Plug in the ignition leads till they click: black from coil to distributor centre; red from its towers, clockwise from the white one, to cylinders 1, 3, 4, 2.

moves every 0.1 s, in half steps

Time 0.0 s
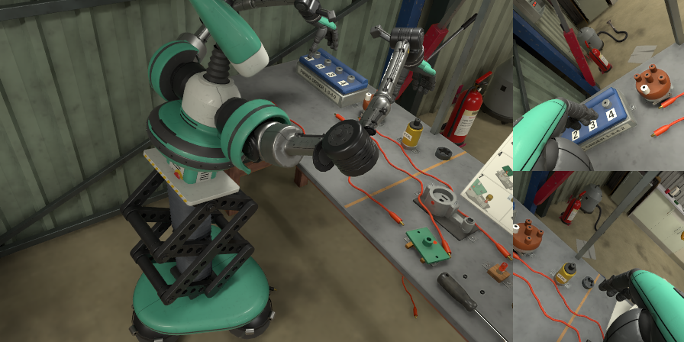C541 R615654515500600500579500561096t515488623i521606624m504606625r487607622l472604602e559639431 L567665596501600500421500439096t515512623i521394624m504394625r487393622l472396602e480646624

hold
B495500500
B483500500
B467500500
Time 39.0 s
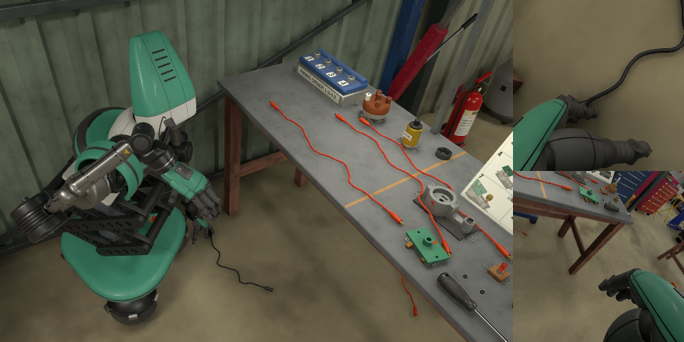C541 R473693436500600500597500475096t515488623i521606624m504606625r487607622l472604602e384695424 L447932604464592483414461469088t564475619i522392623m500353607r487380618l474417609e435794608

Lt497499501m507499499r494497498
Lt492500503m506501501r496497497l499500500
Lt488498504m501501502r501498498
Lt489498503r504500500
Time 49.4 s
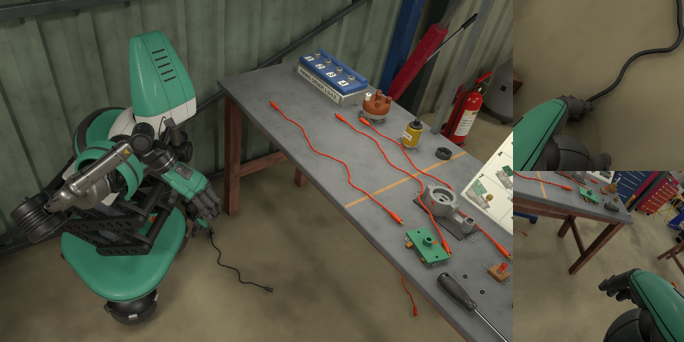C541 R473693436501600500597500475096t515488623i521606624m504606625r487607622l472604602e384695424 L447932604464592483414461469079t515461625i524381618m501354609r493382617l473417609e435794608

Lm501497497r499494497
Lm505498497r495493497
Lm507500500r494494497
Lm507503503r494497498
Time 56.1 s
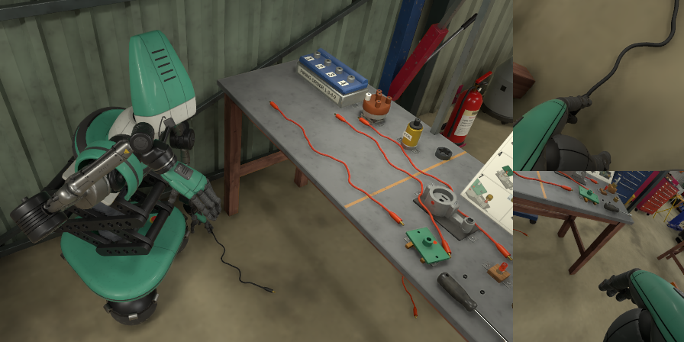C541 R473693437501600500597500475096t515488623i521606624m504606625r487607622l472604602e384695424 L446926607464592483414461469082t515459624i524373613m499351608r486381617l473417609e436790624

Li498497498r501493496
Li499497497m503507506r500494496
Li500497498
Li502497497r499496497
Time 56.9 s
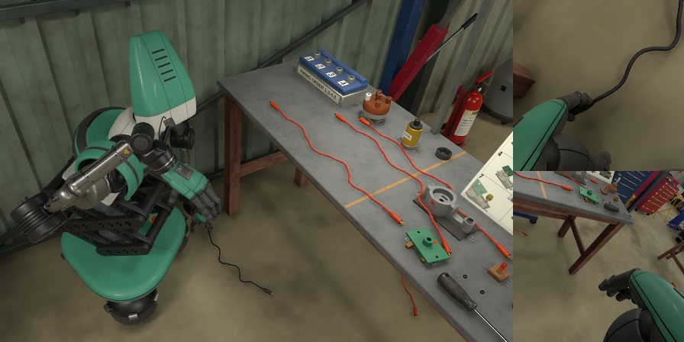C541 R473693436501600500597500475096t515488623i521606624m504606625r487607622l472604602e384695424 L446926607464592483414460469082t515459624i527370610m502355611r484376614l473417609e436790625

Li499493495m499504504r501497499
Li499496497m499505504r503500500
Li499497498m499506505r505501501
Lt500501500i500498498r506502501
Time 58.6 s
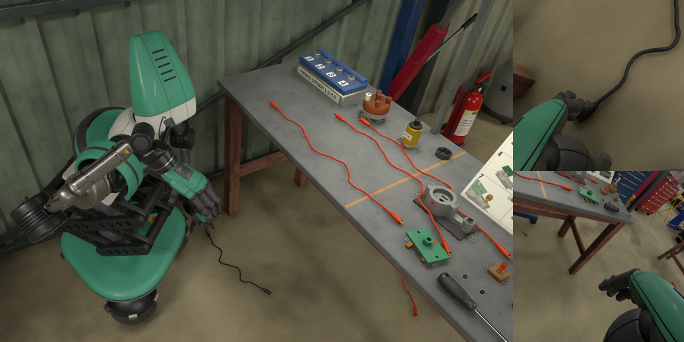C541 R473693436501600500597500475096t515488623i521606624m504606625r487607622l472604602e384695424 L446926607464592483414460469084t515462624i523380617m504347602r486376615l473417609e436790625

Li500499499
Lt500499500
Li501500500r500505502
Lt501498499i500498499
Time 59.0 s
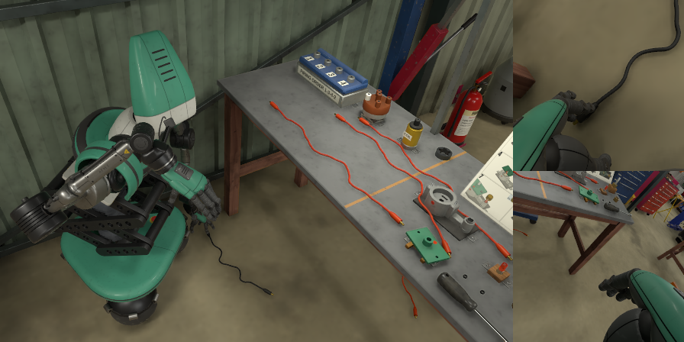C541 R473693436501600500597500475096t515488623i521606624m504606625r487607622l472604602e384695424 L446926607464592483414460469082t515462624i523382619m504347602r486379616l473417609e436790625

Li500498499r500504502
Lt501497499i500499499
Lt501496499i500501500
Lt500498499
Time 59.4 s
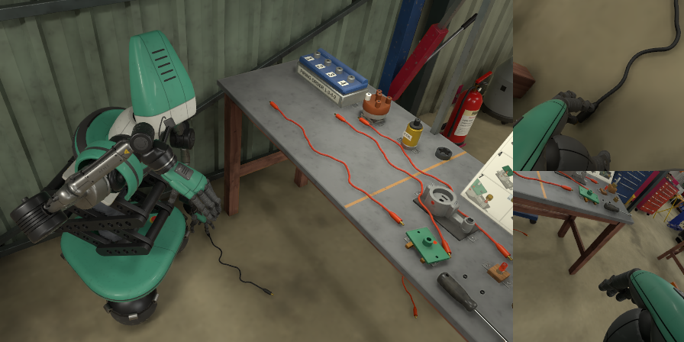C541 R473693436501600500597500475096t515488623i521606624m504606625r487607622l472604602e384695424 L446926607464592483414460469079t516458623i523382618m504347602r486381617l473417609e436790625

Lt500499500i500501501
Lt499501501i500502501
Lt499502501i500501500
Lt499503501i500499499
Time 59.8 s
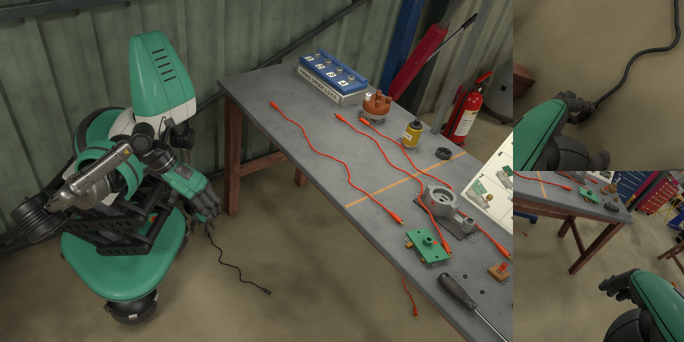C541 R473693436501600500597500475096t515488623i521606624m504606625r487607622l472604602e384695424 L446926607464592483414460469079t515459623i523383619m504347602r486381618l473417609e436790625

Lt500502501i500501500
Li500503502
hold
Li500501501 B499499500
Li500498499 B495494500
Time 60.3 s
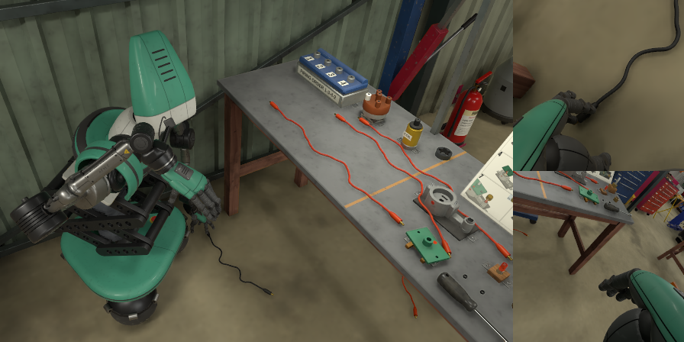C541 R473693436500600500597500475096t515488623i521606624m504606625r487607622l472604602e383695424 L445926607464592483414460469080t515461624i522385620m504347602r486381618l473417609e436790625

Li500497498 B490489500
B490489500
Li500499500
Li500502501
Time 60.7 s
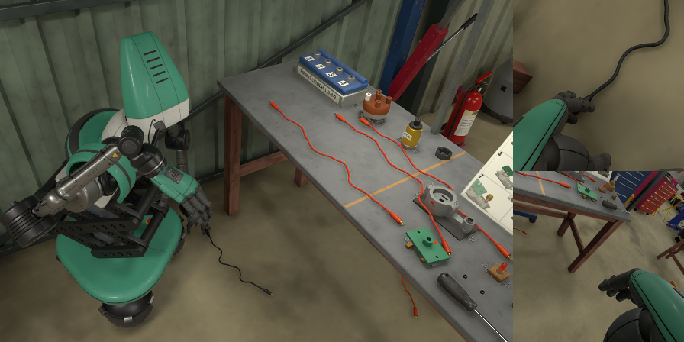C541 R468693433501600500597499475096t515488623i521606624m504606625r487607622l472604602e379695421 L441925604465592483413461469081t515461624i523382618m504347602r486381618l473417609e432790622

Li500501500
Li500499499
Li500500501
Li500502501
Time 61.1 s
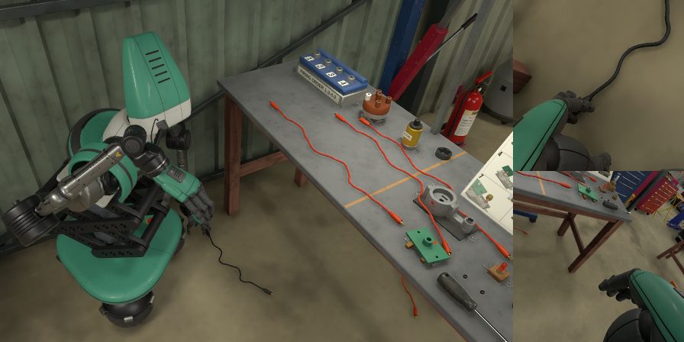C541 R469693434501600500597499475096t515488623i521606624m504606625r487607622l472604602e380695421 L442925605464592483414461469081t515461624i523382618m504347602r486381618l473417609e432790622

Li500501501
Li500499499
Li500498499
Li500498499
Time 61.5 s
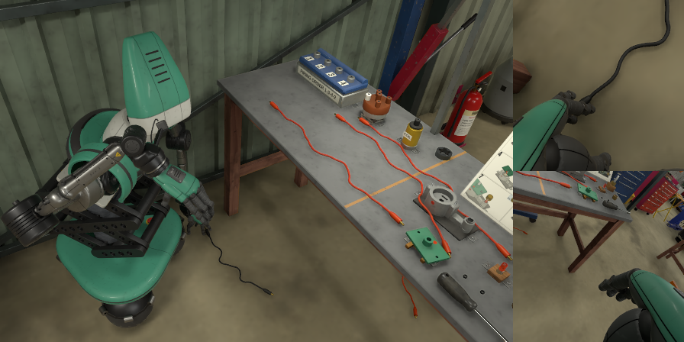C541 R469693434501600500597500475096t515488623i521606624m504606625r487607622l472604602e379695421 L442926605464592483414460469080t515461624i522385620m504347602r486381618l473417609e432790622

hold
L508504499506488502500
L517510497514472505500
L517518497511476505500
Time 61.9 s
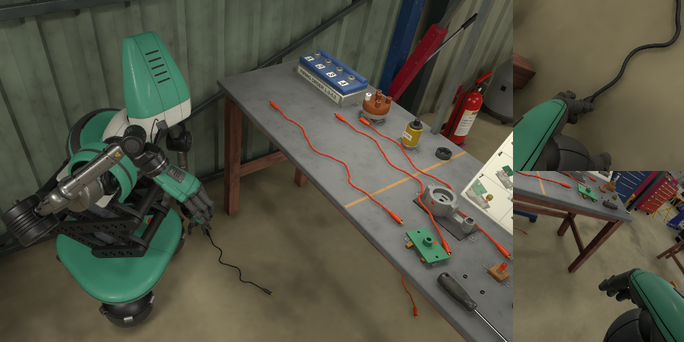C541 R469693434501600500597500475096t515488623i521606624m504606625r487607622l472604602e379695421 L443927604464592484418461459082t515461624i523381618m504347602r486381618l473417609e433791619

L507522500506490502500
L502520501
L500516500
L502512501
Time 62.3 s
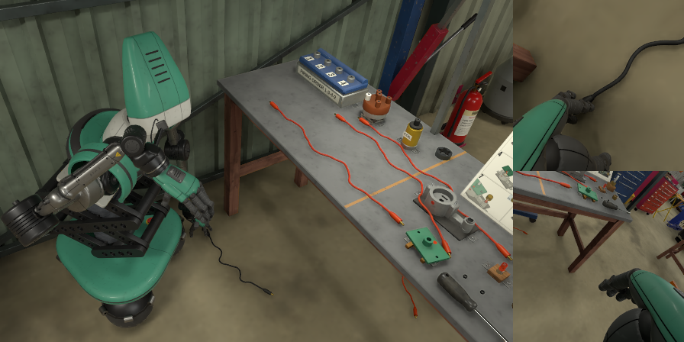C541 R469693434501600500597500475096t515488623i521606624m504606625r487607622l472604602e379695421 L444931605464592484420461454082t515461624i523381618m504347602r486381618l473417609e432794608

L500508500
hold
L500500500500500500500
hold
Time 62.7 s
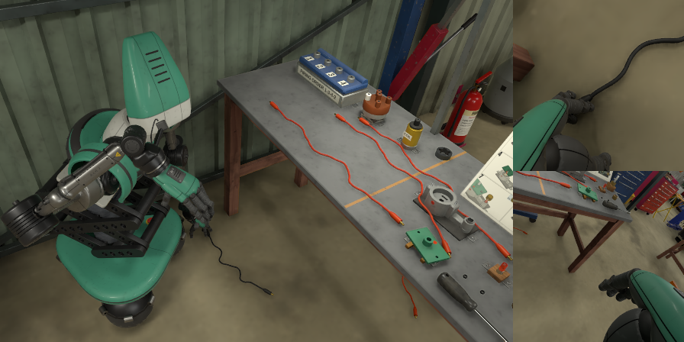C541 R469693434501600500597500475096t515488623i521606624m504606625r487607622l472604602e379695421 L444932605464592484420461454082t515461624i523381618m504347602r486381618l473417609e431795602

hold
Lm500507507
hold
Lm499507507
Lm499508506
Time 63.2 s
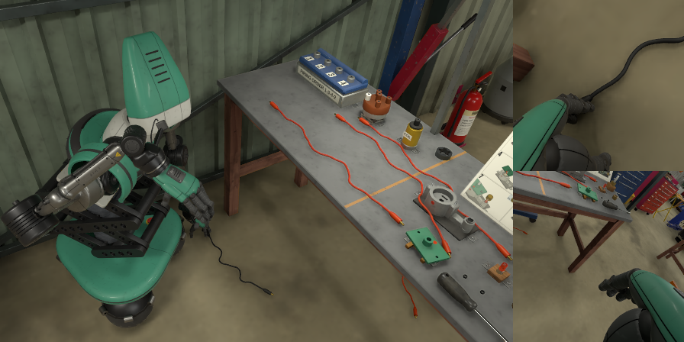C541 R469693434501600500597500475096t515488623i521606624m504606625r487607622l472604602e379695421 L444932605464592484420461454078t515461624i523382618m504353608r486381618l473417609e431795602

Li500499499m498508506
Li500497498m498508506
Lm498508506r501499499
Li500496498m498508506r502497498
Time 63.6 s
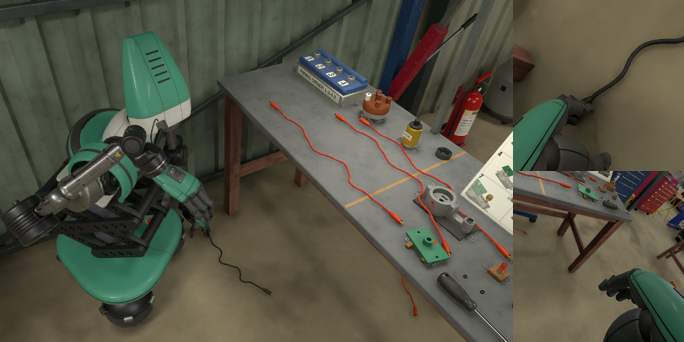C541 R469693434501600500597500475096t515488623i521606624m504606625r487607622l472604602e379695421 L444932605464592484420461454075t515460624i522384620m503356610r486384618l473417609e431795602

Lr502495497
Lr502493496
Li501497498r501492496
hold
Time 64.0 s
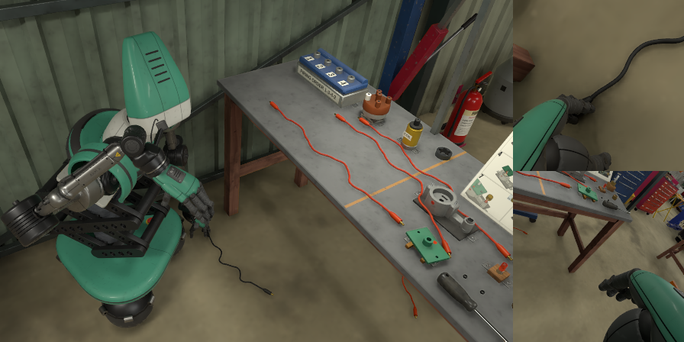C541 R469693434501600500597500475096t515488623i521606624m504606625r487607622l472604602e379695421 L444932605464592484420461454076t515460624i522383619m502356610r488383618l473417609e431795602

Li501496498r499493497
Li501495497r498493497
Li501496498r497494497
Li500495497r496493497
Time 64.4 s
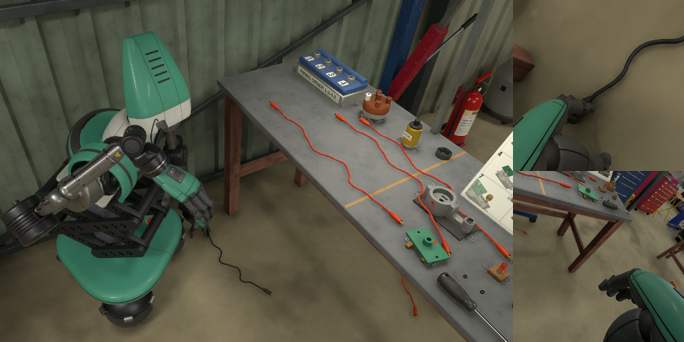C541 R469693434501600500597500475096t515488623i521606624m504606625r487607622l472604602e379695421 L444932604464592484420461454076t515460624i523383619m502356610r486382618l473417609e431795602

L502498501500500500500i500496498r496493496
L505496504501500498500i499497498
L514490508504502495500i499497498r500495497
L525486511505504489500i499495497r503496497
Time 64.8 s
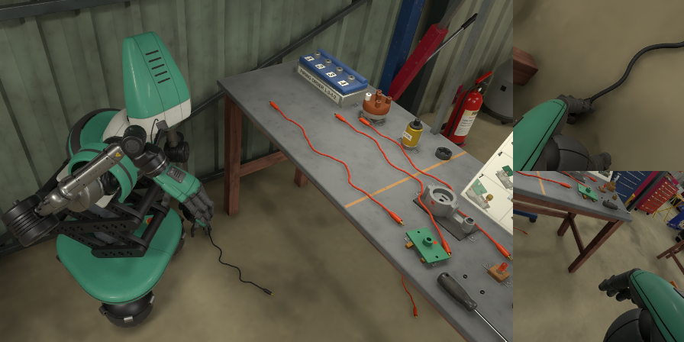C541 R469693434501600500597500475096t515488623i521606624m504606625r487607622l472604602e379695421 L446931606467593487418464454076t515460624i522383619m501356610r484381617l473417609e432794607

L537478517509506482500r505497498
L549472521513508472500i500496498r505497498
L565464526516512465500i500498499r505498499
L575456523519514457500r503499500
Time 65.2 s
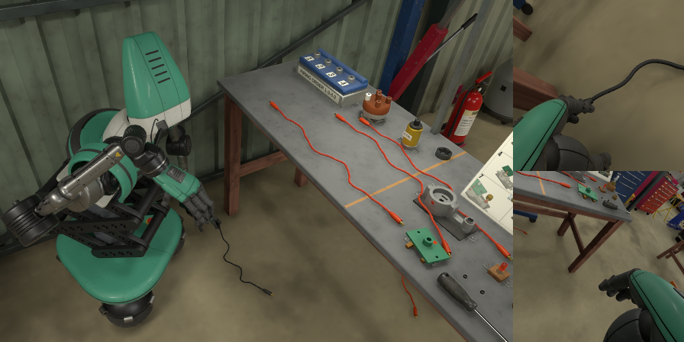C541 R469693434501600500597500475096t515488623i521606624m504606625r487607622l472604602e379695421 L459924611487599499410488458076t515460624i522383619m501356610r490383618l473417609e433792615

L582448520518514451500r499500501
L583440516519516447500i501498499r495499500
L580432509517516446500r494496499
L575426503517516446500r494493497e511498498
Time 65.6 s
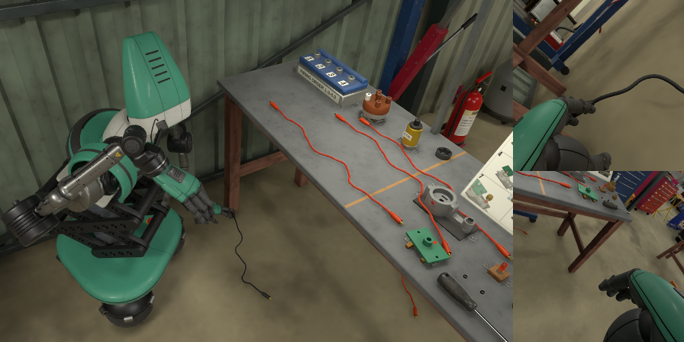C541 R469693434501600500597500475096t515488623i521606624m504606625r487607622l472604602e379695421 L478911614525596511409527470074t515460624i523385620m501358612r485384619l473417609e434791619

L568420495516516445500r495492496e512500494
L560416489514516443500i500495497r498494497e506502492
L548414486513516445500i499495497r503496497e498504493
L537416483511516448500i499499499m498504502r505498498
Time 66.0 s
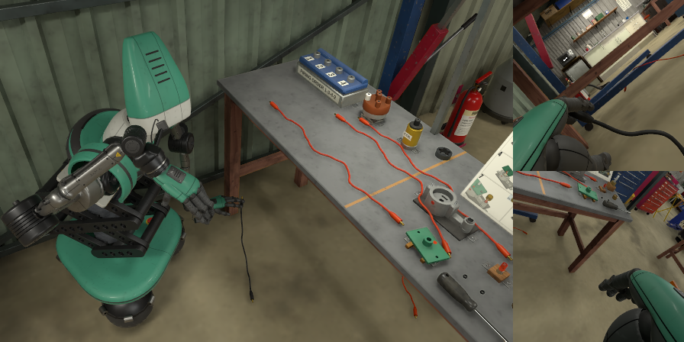C541 R469693434500600500597500475096t515488623i521606624m504606625r487607622l472604602e379695421 L491893612562577515424564484075t515460624i523380617m504362615r482380617l473417609e436791619

L526424482508514456500i500502501m498504503r506499498
L516438485504510464500i500503502m497504503r506501500
L510458490503506475500i500503502r506502501
L505480494502504487500i500501501r506503502
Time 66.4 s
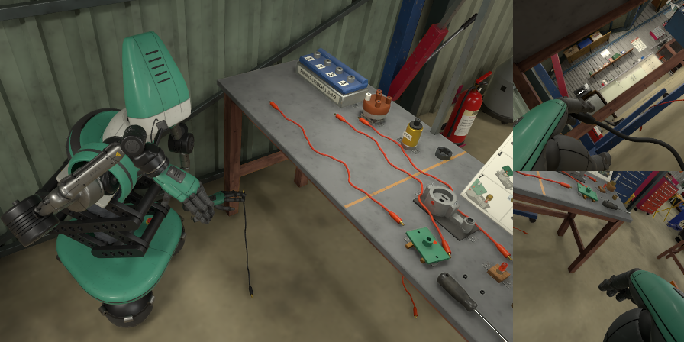C541 R469693434501600500597500475096t515488623i521606624m504606625r487607622l472604602e379695421 L495881609578561513440579491072t515460624i522383619m505364617r484384618l473417609e436791618

Li500499499r506503502
Lr506502502
Lr505499500
Li500496498r503493497
